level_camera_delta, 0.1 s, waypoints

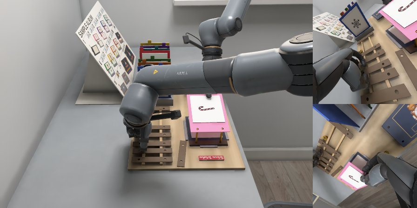R 154 487 827, -2 30 -96, -3 95 30, 0, tips 17 39 123, 24 54 124, 6 54 124, -14 42 56. L -47 559 691, 0 100 0, 18 0 -98, 11, tips 17 -27 107, 26 -65 109, 6 -44 75, -13 -40 67. Base. Camera 582, -1 53 85, 100 1 0

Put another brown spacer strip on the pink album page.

R501501501t502515494i499490496m500493496r500499501 L500500500500500499501t500500500i499499501m500499499r500500499 B500500500
